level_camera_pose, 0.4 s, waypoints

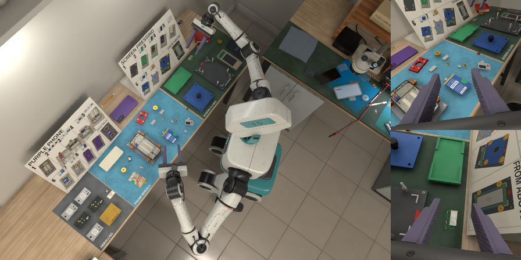R 113 1630 1006, -39 76 -52, -80 0 60, 56. L 8 1539 393, -5 50 87, 99 -6 9, 56. Base. Camera 2499, 8 95 30, 100 -8 0
R528908501461576448420500560056 L502885348495550587599494509056 B500500500

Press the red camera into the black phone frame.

R528908502461576447420500560056 L512895382517564575598496481056
